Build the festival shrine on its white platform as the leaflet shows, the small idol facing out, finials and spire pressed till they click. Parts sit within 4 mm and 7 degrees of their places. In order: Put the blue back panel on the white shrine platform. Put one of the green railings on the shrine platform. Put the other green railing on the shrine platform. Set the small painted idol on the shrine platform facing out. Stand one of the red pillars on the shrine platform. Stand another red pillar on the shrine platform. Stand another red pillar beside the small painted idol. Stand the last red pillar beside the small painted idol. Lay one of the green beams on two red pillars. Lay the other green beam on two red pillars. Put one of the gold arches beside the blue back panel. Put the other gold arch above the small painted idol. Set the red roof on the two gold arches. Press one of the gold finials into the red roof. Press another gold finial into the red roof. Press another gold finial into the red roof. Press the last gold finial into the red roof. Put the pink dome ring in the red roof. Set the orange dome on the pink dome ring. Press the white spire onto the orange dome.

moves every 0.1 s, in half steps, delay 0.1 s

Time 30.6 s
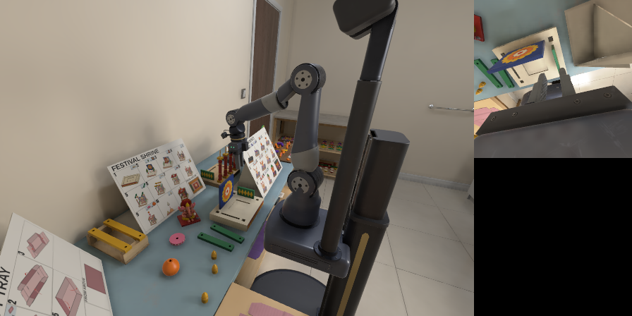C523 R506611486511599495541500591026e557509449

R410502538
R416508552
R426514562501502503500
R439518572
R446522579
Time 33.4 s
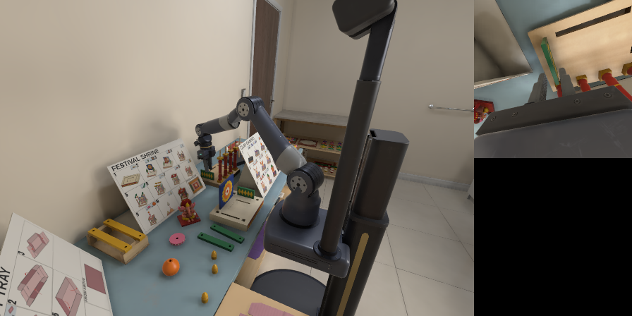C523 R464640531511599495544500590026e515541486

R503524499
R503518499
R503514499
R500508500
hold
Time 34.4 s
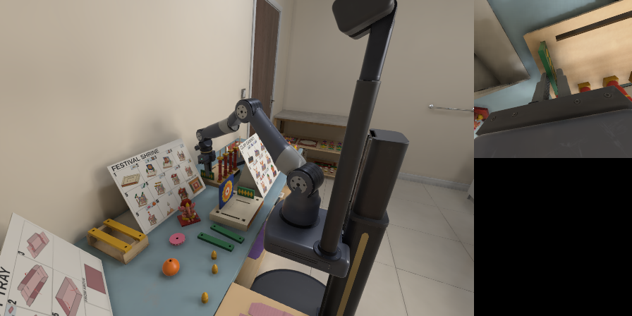C523 R464646531510599495544500590012e513543487

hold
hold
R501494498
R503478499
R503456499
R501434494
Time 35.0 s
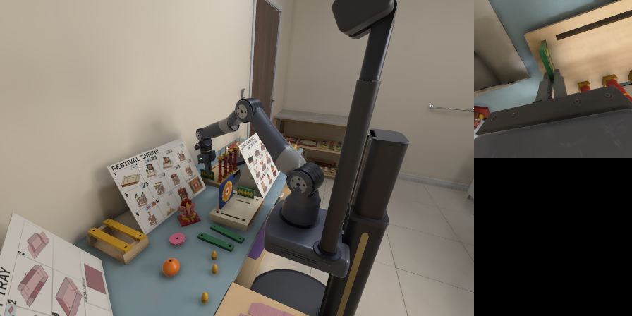C523 R464644531511599495544500590007e514542487

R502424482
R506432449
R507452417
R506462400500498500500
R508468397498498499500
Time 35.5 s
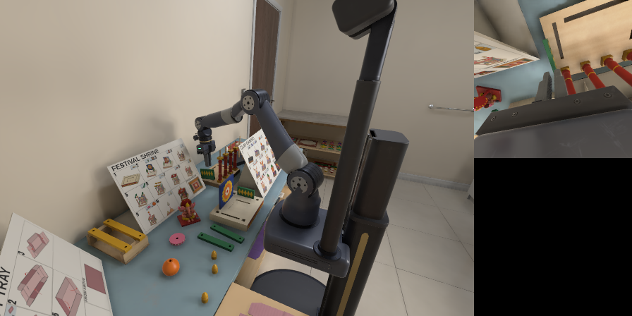C523 R465627521510599495544500590006e520531477

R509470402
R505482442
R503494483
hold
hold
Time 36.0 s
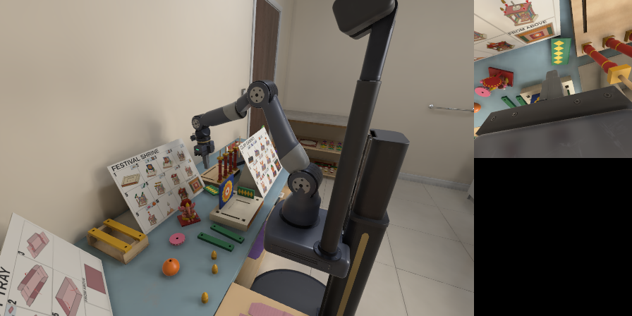C523 R466621502511599495543500590000e524524466

hold
hold
R515508498502508501540
R528518496501516503540
R540526496501524503540
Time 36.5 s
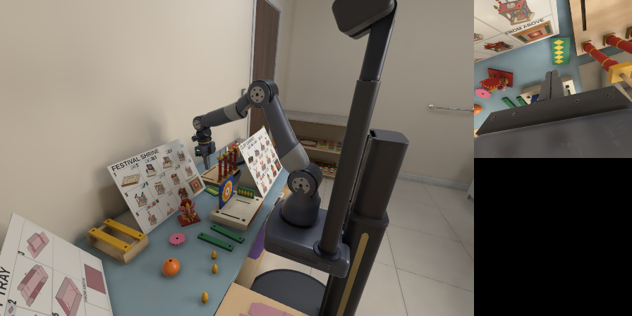C523 R468623502510599495546500589005e525523466

R546532498502530504540
R544536497502530504540
R536538499502524504540
R524542499501514503536
R514546500
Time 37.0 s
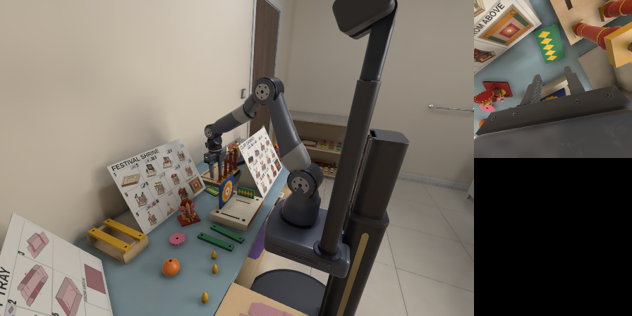C523 R477631501506600495565500576045e530521467

R509550501
R504552500
R500548500
R500540500
R503524499
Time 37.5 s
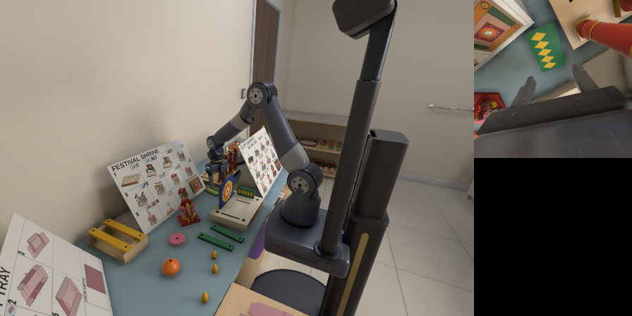C523 R479646501506600494567500574072e524525471

hold
hold
hold
R500516500501502498500
R497532501
R497534501
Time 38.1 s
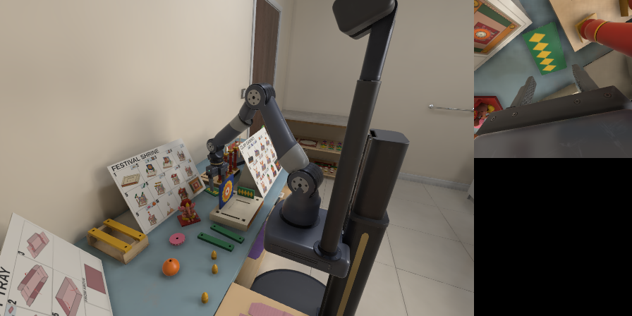C523 R479650501506600495567500574072e522527472

R500526500
R503520499
R503516499
hold
hold
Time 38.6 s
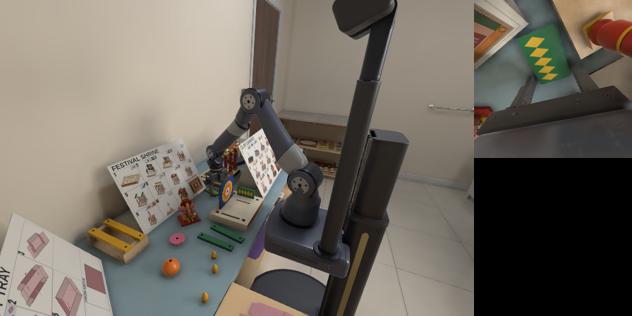C523 R479657501506600495567500574072e518531475

R500498500500500500460
R500500500500500500460
R502500501500500500460
R503498499502500501460
R503498499502500501490
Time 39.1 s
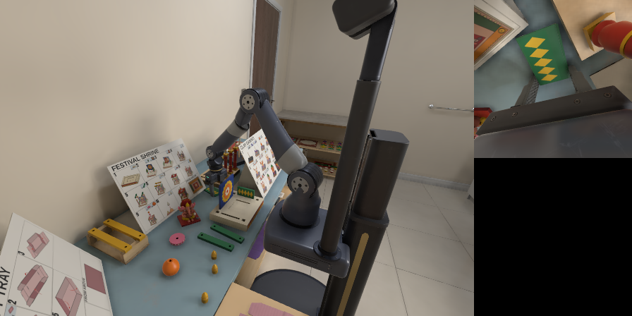C523 R479657501507600495567499574060e518531475

R501498498500500500490
R500496500500500500490
R499484497
R500470488499502502500
R495474466499510502500
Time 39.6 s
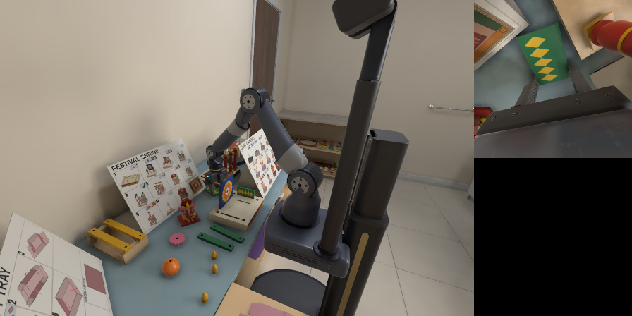C523 R479656501506600496567499574059e519530474

R490486444500520500500
R485496437498524499500
R487500438498526499500
R488504443500530500500
R489506449499530502500
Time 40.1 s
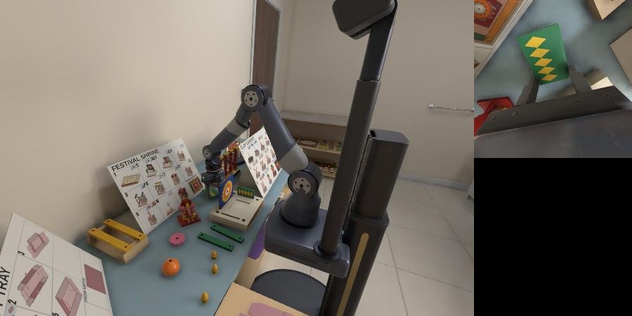C523 R476653487506600494580499561059e519527466

R492510460499522502500
R494512475499514502500
R498516487
R502516497500502500500
R502510501
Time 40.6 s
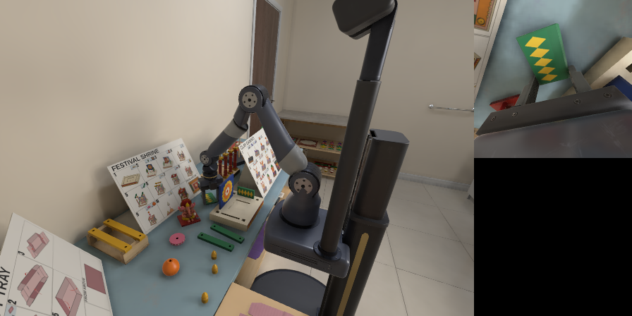C523 R473656478504600493589500545059e516528463

hold
hold
hold
hold
R503498499500500500513
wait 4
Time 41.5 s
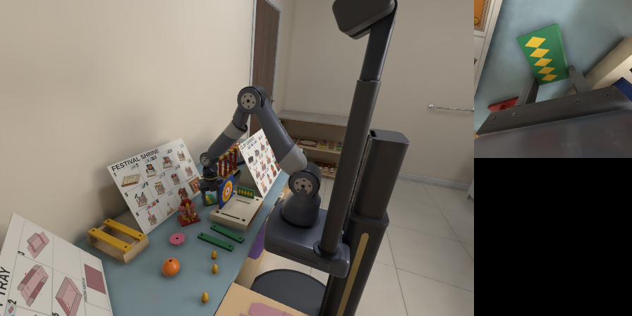C523 R474657478504600493589500545059e515528463

hold
hold
hold
R502498501
R502484501498498499500
R503472499498492499500
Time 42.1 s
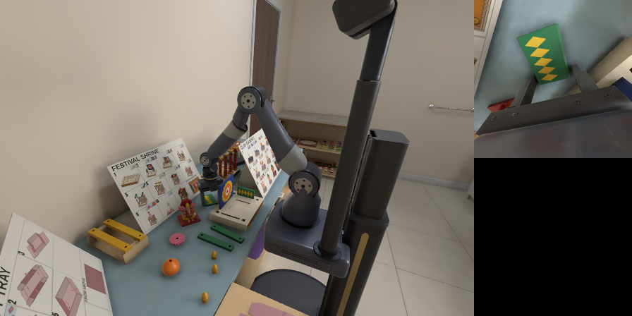C523 R474657478504600493589500545072e515528463

R503474499498482496500
R503482499495474492530
R503488499493470489500
R506488499493468489500
R504488500495466490500
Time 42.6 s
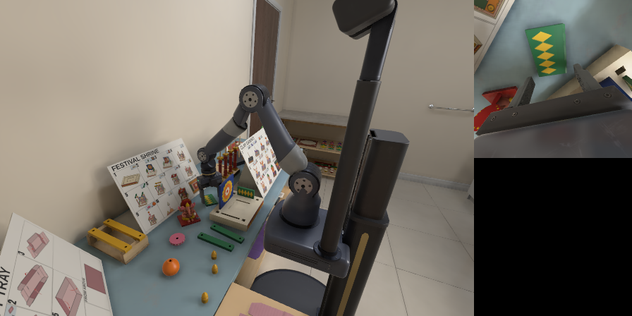C523 R474652478511599491580497561082e517527462

R504488500494466491500
R503490499494468491500
R502490501495468490500
R501490503495468490500
R500490504495468490500
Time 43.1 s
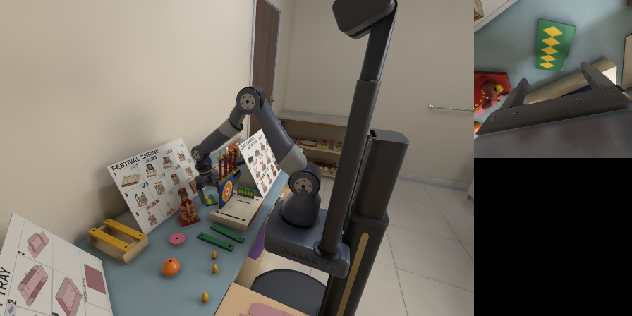C523 R475649478523597490556495583102e514529462

R500490504495468490500
R500492504494468491500
R497492505494468491500
R496492507495468490500
R496494507493468489500
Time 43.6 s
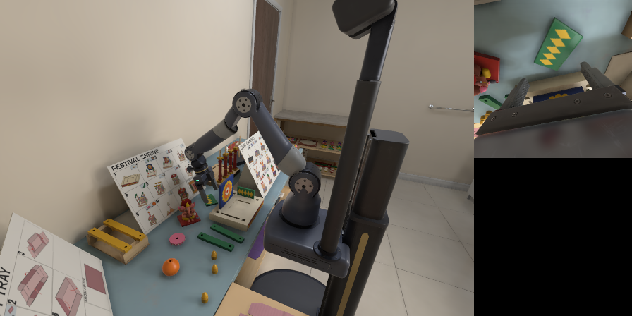C523 R474646479535594494527496596102e510532462

R496494507495468490500
R496492507496468491500
R496494507499468490500
R496494510502468489500
R496494510502468489500
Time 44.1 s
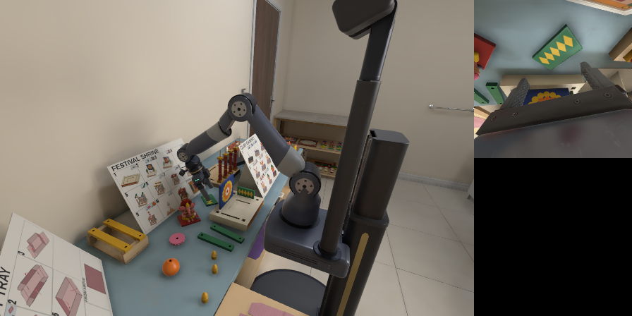C523 R472645481545589502496499600102e506536460

R495494508502468489500
R494496510502468489500
R494496510504468490500
R496500510504470490500
R499512506503478492500
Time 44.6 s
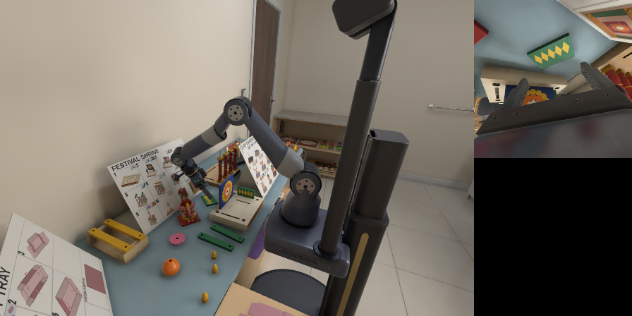C523 R470644484551584519466500594102e503538457

R498522503500488496500
R499514502
R501504503500498500500
hold
hold
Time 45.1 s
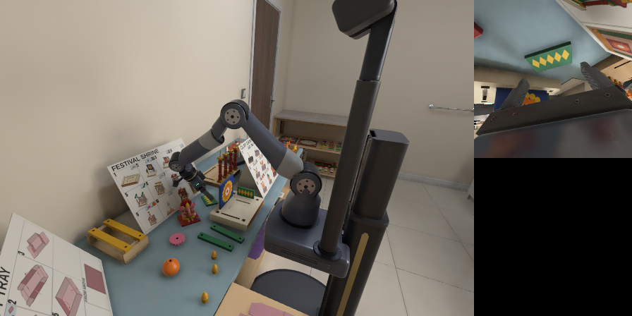C523 R469647485552582525455501589102e500541456

R503514499502502501500
R503528499
R503532499502500501500
R502526501
R502520501
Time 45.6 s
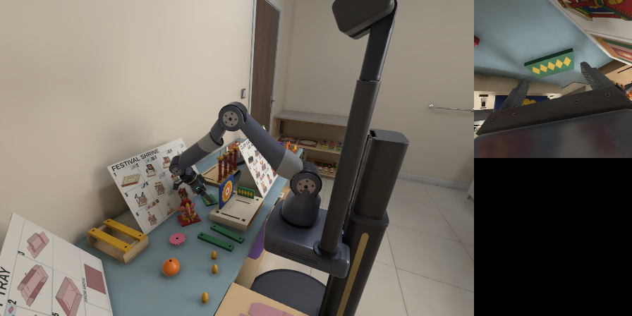C523 R469651485551582526455500590102e498544456

R502514501
R503508499
hold
hold
R502498501500500500460
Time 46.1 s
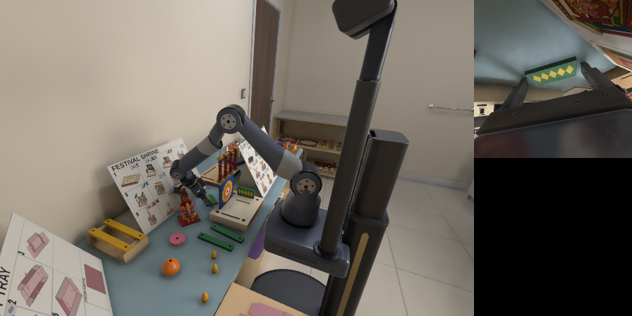C523 R469656485551582526455499589102e496546456

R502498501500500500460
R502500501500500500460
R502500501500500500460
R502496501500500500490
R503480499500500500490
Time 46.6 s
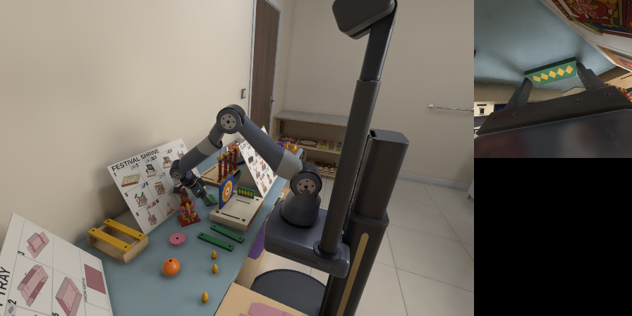C523 R469656485551582526455499589087e496546456

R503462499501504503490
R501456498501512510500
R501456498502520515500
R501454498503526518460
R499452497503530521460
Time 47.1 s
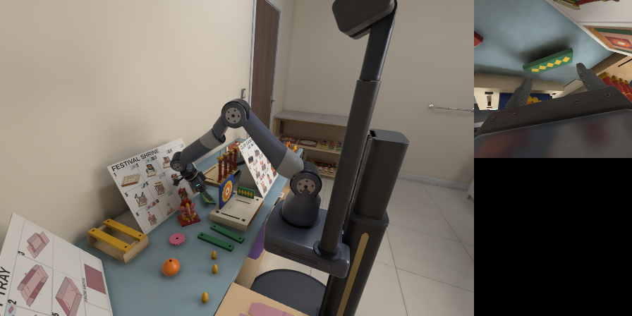C523 R469647485548585523463496593088e502539456

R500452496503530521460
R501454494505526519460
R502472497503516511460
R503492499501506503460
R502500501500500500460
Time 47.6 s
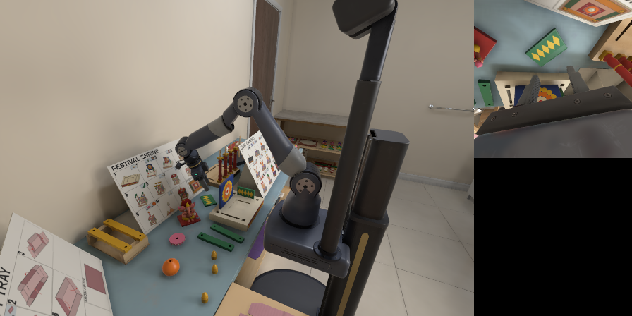C523 R469636483538591516487488598049e511530456

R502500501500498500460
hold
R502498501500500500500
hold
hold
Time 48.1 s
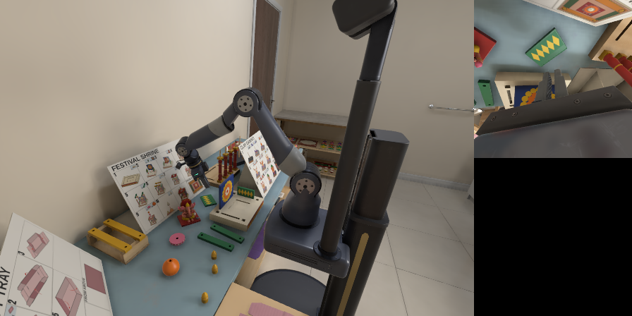C523 R469636484538591516487488598004e511530456

R500506500497494498540
R497514501496484495540
R496520500494476491540
R497524501492472490540
R501528503492472490540
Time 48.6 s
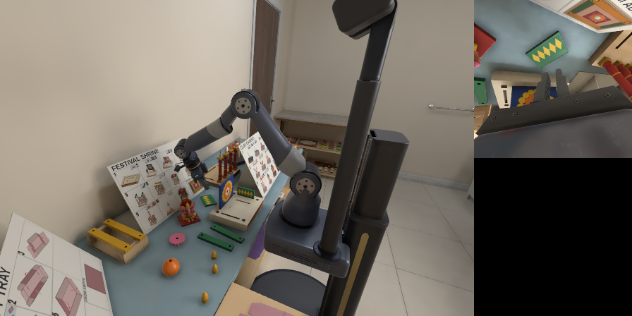C523 R468639484539590517476492597018e509532456

R501530503492472490540
R502532501495480492540
R502532501499492497540
R503522499500498500540
R503506499499500502539
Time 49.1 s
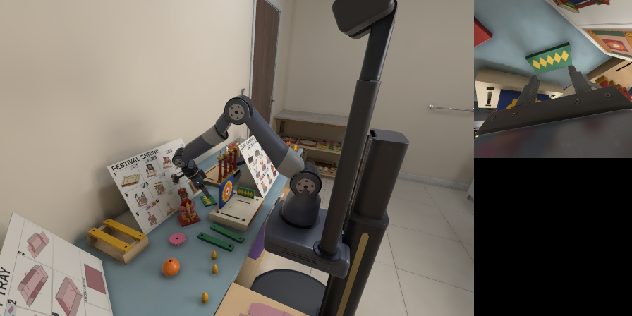C523 R468647484543588520457500590063e503538457

hold
R502498501500500500500
hold
hold
R502514501
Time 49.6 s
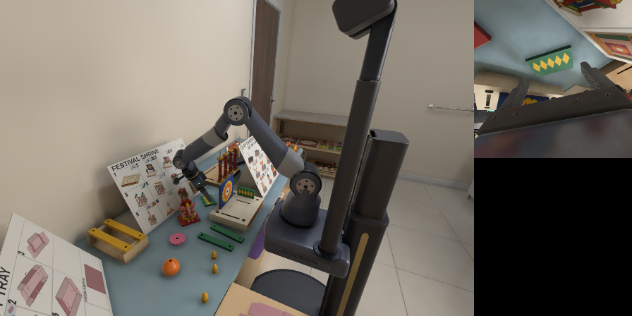C523 R468648484542588520457500590102e503538457

R503530502
R503532502
R504524500
R503518499
R502512501
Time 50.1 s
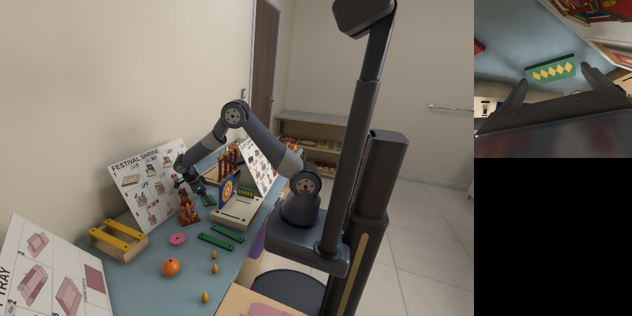C523 R468654484543588520457500590102e500541458

R500506500
hold
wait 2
R502502501502500501460
R502502501502500501460
R502502501500500500460
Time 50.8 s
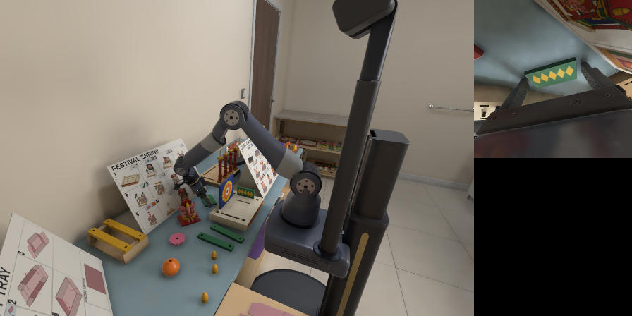C523 R468656484543588520457500590102e499542458

R501502503502500501460
R502502501502500501490
R503502499500500500490
R503496499500500500490
R504484500
R504472500
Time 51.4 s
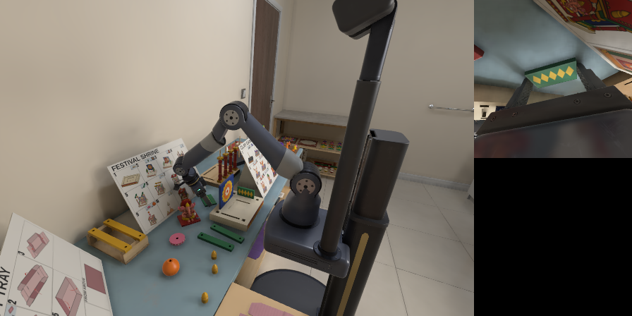C523 R468656484543588520457500590087e499543458

R502462501
R500466500
hold
hold
hold
